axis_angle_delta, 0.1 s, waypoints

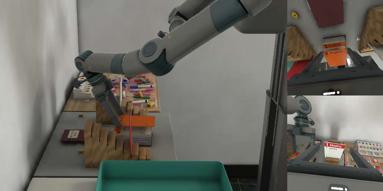R 516 -191 229, 88 0 -47, -1 -100 0, 128. L 555 4 96, -47 3 -88, -5 -100 0, 104. Base. Camera 477 1567 760, -1 -94 -34, -100 1 1

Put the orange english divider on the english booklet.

right position: 0.0 0.0 0.1; rotation: -0.03 0.98 -0.18 0.6
left position: 0.0 0.1 0.1; rotation: -0.37 -0.74 -0.56 0.3; gripper: 9.6
base: 0.0 0.0 0.0
